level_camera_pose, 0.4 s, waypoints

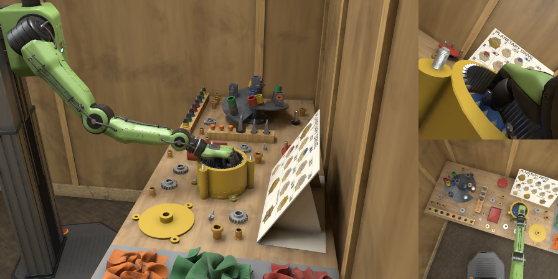R 71 722 1229, 46 89 -5, 88 -46 -12, 1, tips 16 36 123, 16 60 126, 7 45 62, -10 43 56. Base. Camera 782, -1 44 90, 100 2 0
R518680557546589495588454488001t500500500i500500500m500500500r500500500 B500500500

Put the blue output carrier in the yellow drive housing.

R518681557546588495588453488004t500497500i499503500
